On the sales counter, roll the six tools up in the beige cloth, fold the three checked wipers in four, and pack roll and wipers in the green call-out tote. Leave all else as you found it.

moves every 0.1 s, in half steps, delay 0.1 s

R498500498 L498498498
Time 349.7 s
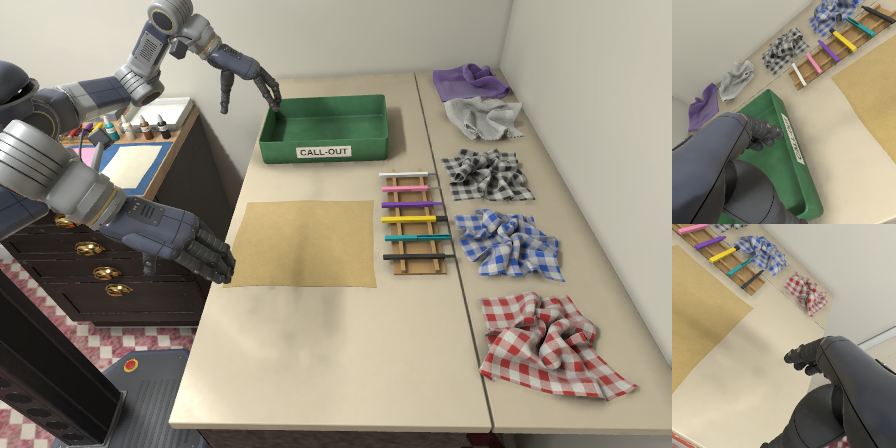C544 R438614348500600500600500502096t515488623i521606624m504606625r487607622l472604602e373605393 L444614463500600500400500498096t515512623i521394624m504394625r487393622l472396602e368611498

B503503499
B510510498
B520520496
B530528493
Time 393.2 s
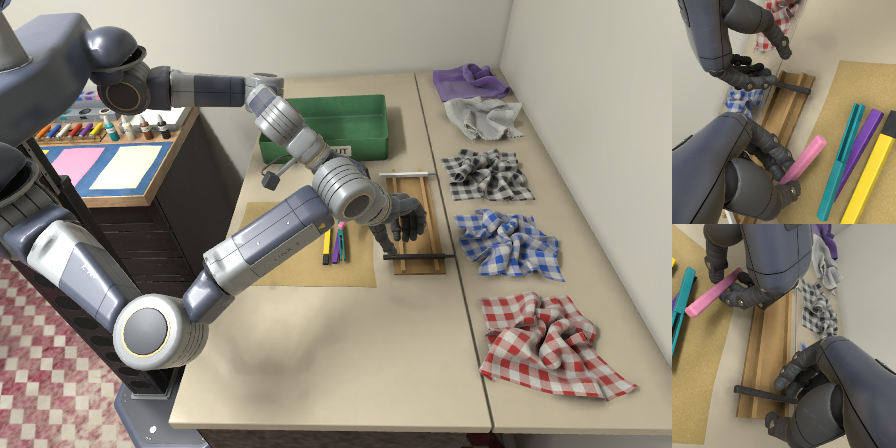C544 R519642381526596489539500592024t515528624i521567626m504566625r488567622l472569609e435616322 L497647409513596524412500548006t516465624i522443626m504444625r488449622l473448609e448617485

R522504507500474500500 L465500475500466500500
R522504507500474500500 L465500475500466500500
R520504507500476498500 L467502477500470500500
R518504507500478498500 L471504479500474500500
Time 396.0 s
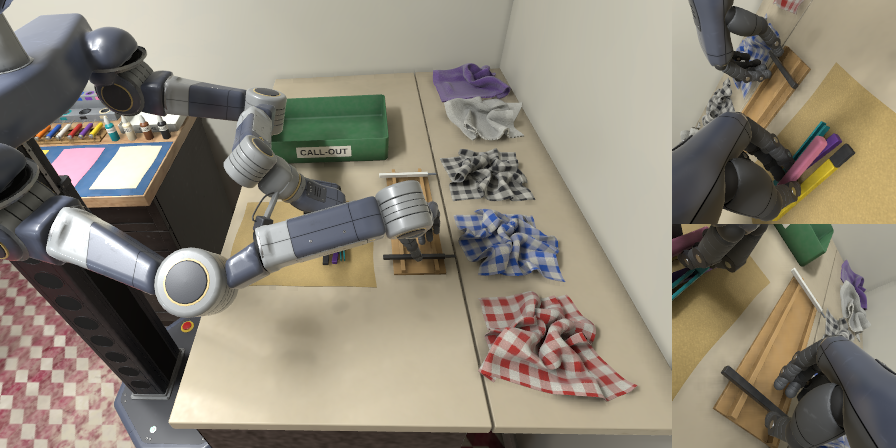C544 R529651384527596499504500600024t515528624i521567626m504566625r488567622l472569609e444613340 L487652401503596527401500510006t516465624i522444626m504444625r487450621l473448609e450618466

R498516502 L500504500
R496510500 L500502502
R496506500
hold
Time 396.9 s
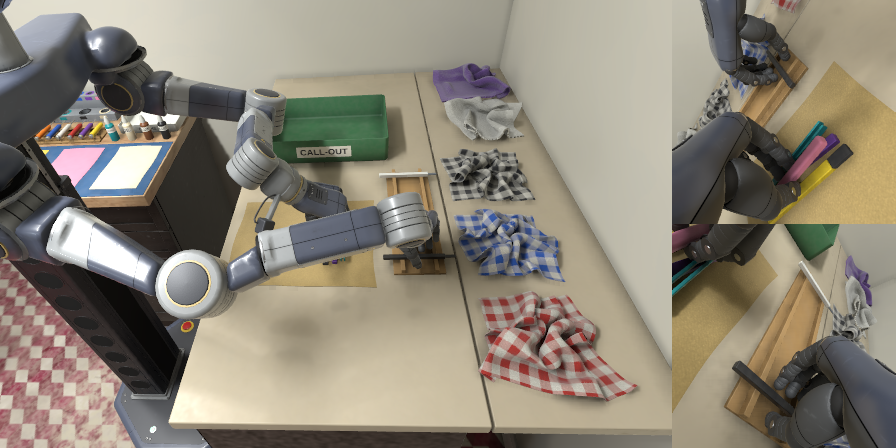C544 R529655384527596499505500600022t515528624i521566626m504565625r488566622l472568609e443614339 L487654401503596527401500510007t516465624i522444626m504444625r487450621l473448609e450618467

Rt500504500i500496500m500495500r500494500l500496500 Lt500503500i500497500m500497500r500496500l500497500
Ri500496500r500494500l500496500 Lt500503500i500496500m500495500r500495500l500495500
Rt500504500i500495500m500495500r500494500l500496500 Lt500505500i500493500m500494500r500492500l500492500
Rt500504500i500496500m500495500r500494500l500496500 Lt500502500i500495500r500491500l500493500
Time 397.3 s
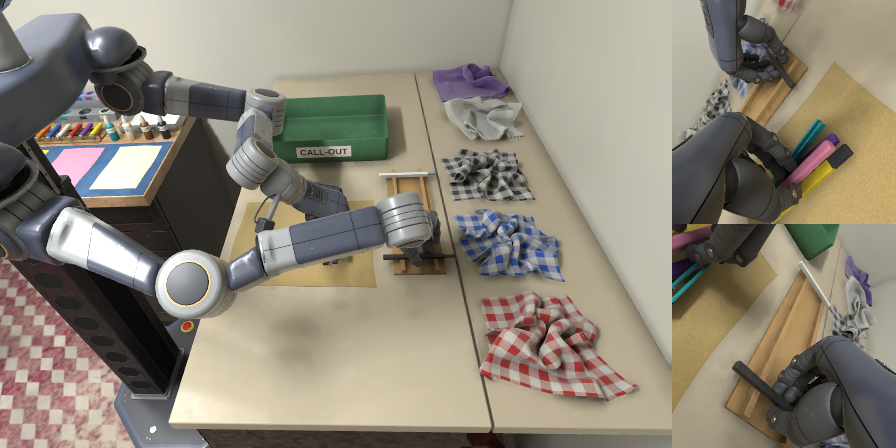C544 R529655384527596499505500600011t515533624i521559625m504559625r488558622l472562609e443614339 L487653401503596527401500510013t516468624i522441626m504441625r487447621l473445609e450618467

Rt500504500i500495500m500495500r500495500l500496500 Lr500491500l500492500
Rt500501500i500499500m501500500l500495500 Ll500494500
Rt500506498i500497499m500500499l500495500 L498500500
Rt501512496i500495498m500499499 Lt499500500
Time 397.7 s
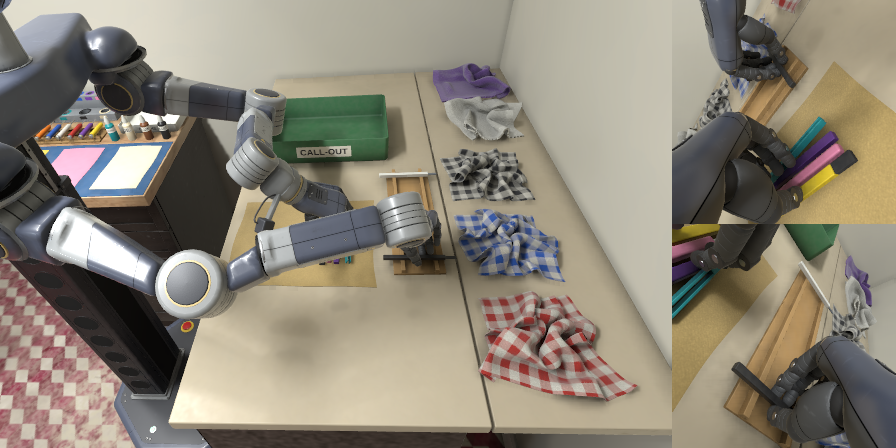C544 R529655384527596499505500600007t515534625i521556626m504556626r488552622l472557609e443614339 L487653401503596527401500510020t516471624i522436626m504436625r487437621l473436609e450618467

Rt501515494i499493497m500497498 Li499500499
Rt501514495i499492497m500496498
Ri499490496m500495498r500498499l501499500
hold
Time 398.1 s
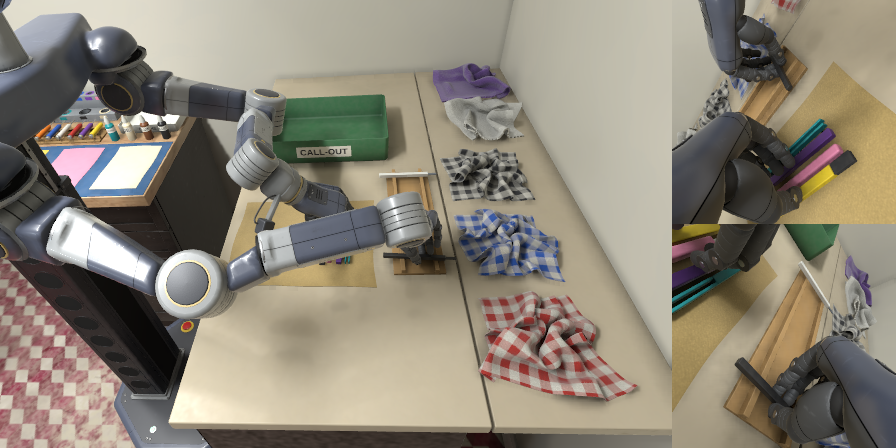C544 R529655384527596499505500600004t516537624i521556626m504556625r488552622l472553609e443614339 L487654401503596527401500510020t515471624i521436625m504436625r487436621l473434609e450618466

hold
R496496502 L498494502t500503500i500497500m500496500r500496500l500496500
R498492502 L498490502
R498488500 L498486504m500497500r500497500
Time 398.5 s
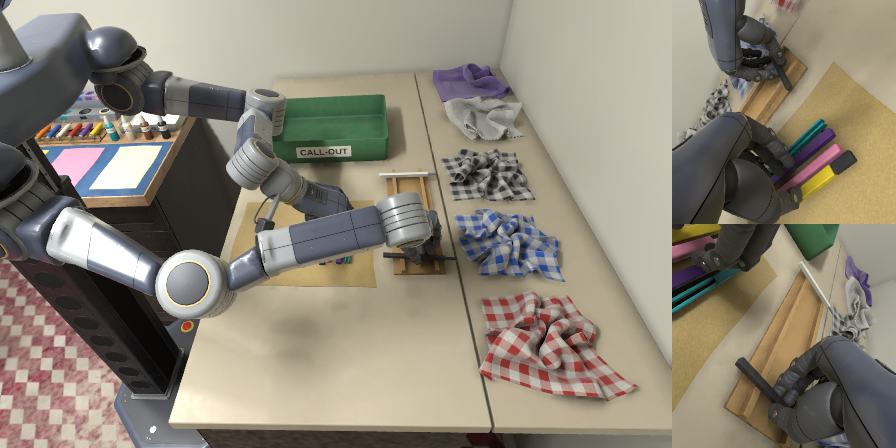C544 R529655384527596499505500600004t516537624i521556626m503556625r488551622l473552609e443614339 L487653401503596527401500510021t515471624i521435625m504436625r487435621l473433609e450618466

R496482502 L498482504500502500500
R496478502 L502478508500504500500
R496476502 L504474512500506500500
R498476502 L505474518500508500500
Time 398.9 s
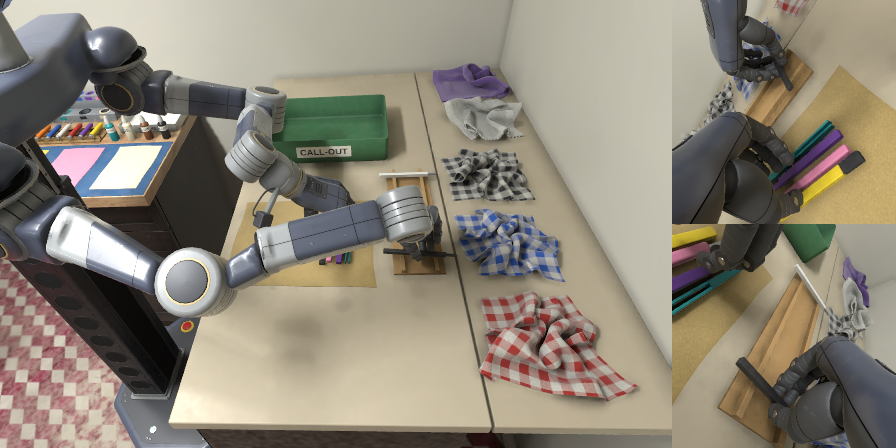C544 R529652384527596499505500600004t516537624i521556626m503556625r488551621l473552609e444612339 L488650401503596527401500512026t515474624i521433625m504433625r487432621l473430609e450617467

R498478502 L511478524500512500500
R496482502 L515482531500516500500
R496484502 L517484537500520500500
R496488502 L518486541500522500500e492498558
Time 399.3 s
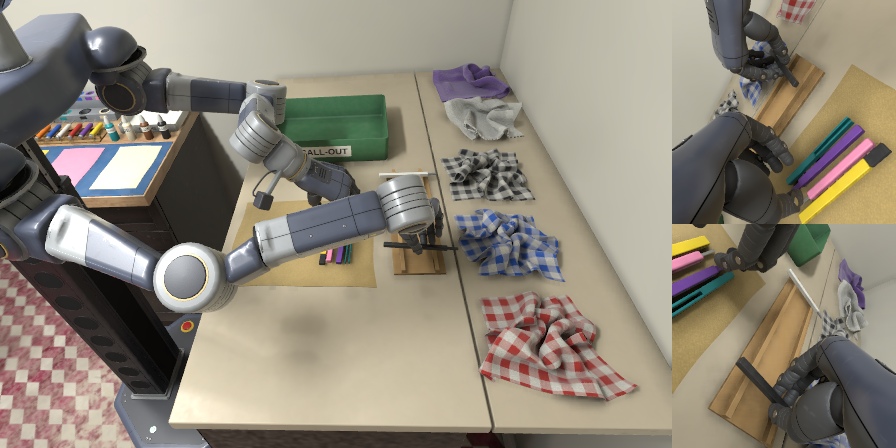C544 R529647384527596499505500600004t516537624i521556626m503556625r488551621l473552609e444610339 L490645406506596527402500521026t515474624i521433625m504433625r487432621l473430609e450615474

R496494502500502500500 L520488543500522500500e490496558
R492498504500506500500 L518490543500524500500e488498554
R486500505500512500500 L518490543500524500500
R480500509500520500500t500513496m501496498 L520488543500524500500
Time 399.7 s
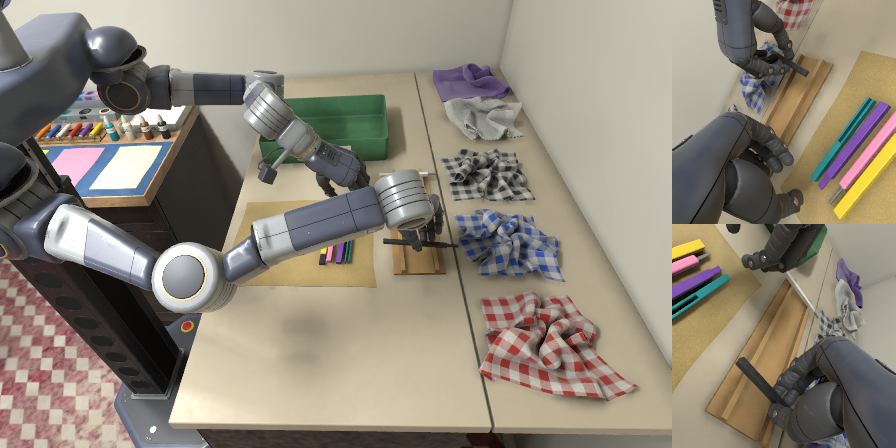C544 R528646384527596498507500600004t516537624i521556626m503556625r488551621l473552609e444610338 L495642415510596526407500538026t515474624i521433625m504433625r487432621l473430609e448615486

R476500511500528500500 L520488541500524500500
R471500515500530500500e483514467 L520488541498524500500
R469498517500532500500r500500501 L520490543498524500500
R469500517500534500500r500499500 L520490543500522500500
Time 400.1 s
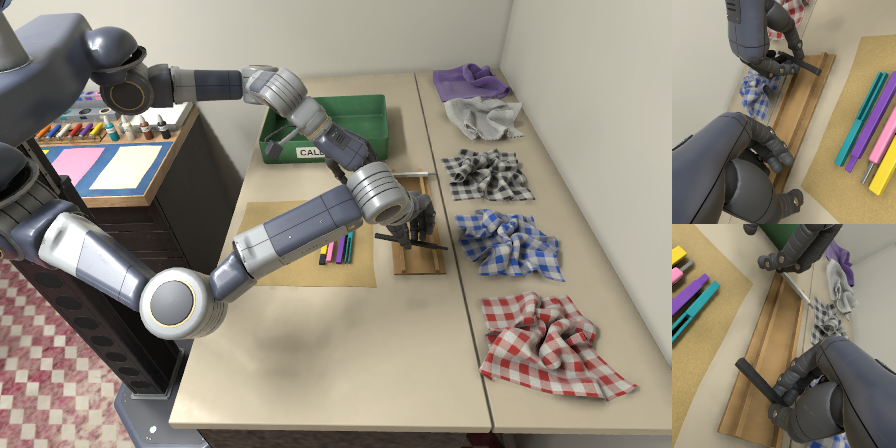C544 R523646387526596492529500596004t515537624i521556625m504556625r488551622l473552609e439615329 L501640426515596522417500556026t515474624i521433625m504433625r487432621l473430609e443616499

R469500517500534500500 L522490541500522500500
R469500517500534500500 L523490537500524500500
R471500517500534500500 L521492533500524500500
R471500517500534500500 L521496529500524500500e489498518
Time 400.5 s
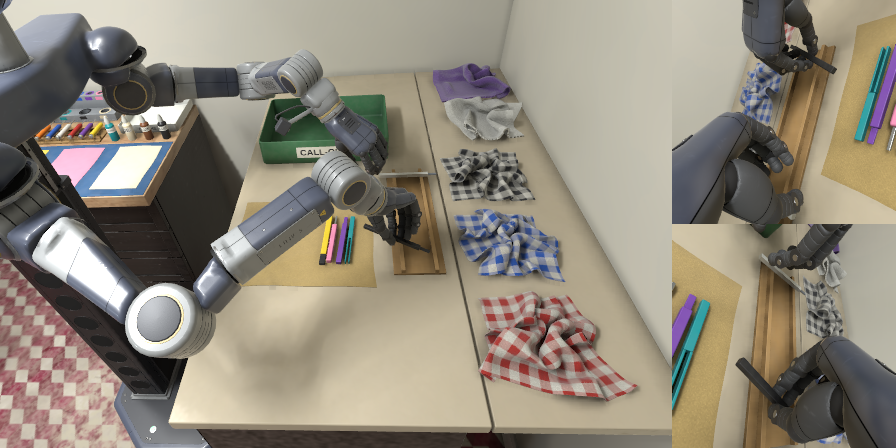C544 R517646390524596486550500587004t515537624i521556625m504556625r488551622l473552609e437617325 L506638434519596520427500569026t515474624i521433625m504433625r487432621l473430609e440617504

R469500515500534500500 L521500527500524500500e494496512
R469500515500534500500 L521502521500524500500
R471500515500534502500 L523504515500524498500
R471500517500534502500e510490512 L522504513500524498500
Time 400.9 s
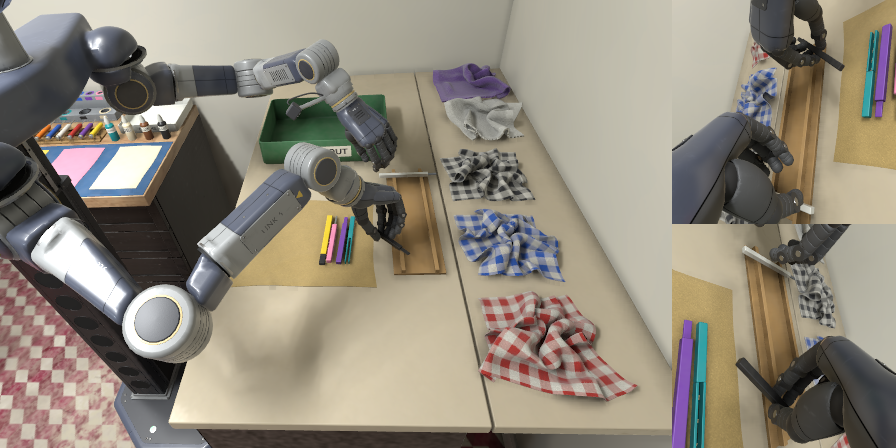C544 R511647393520596480571500571004t515537624i521556625m504556625r488551622l473552609e437616325 L511638439522596516442500581026t515474624i521433625m504433625r487432621l473430609e438617507

R471500517500534500500 L522504513500524500500
R469500515500534500500 L522506511500522500500
R469500515500534500500 L522506511500522500500
R471500515500534500500 L524504513500524500500
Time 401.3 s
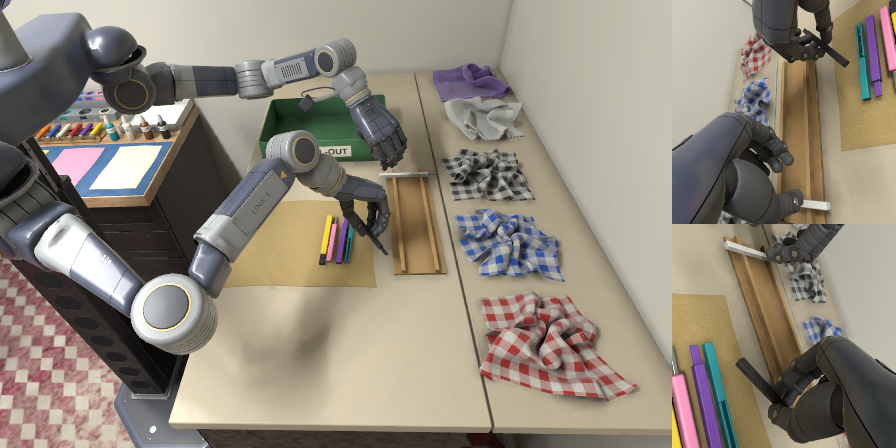C544 R504647397513596476588500547004t515537624i521556625m504556625r488551622l473552609e439615329 L517640442525596511459500591026t515474624i521433625m504433625r487432621l473430609e439617505

R471500515498534500500 L524504513500524500500
R471500515498534500500 L522506511500524498500
R471500515500534500500e517492537 L522506511500524498500
R471500515500534500500 L522504513500524500500
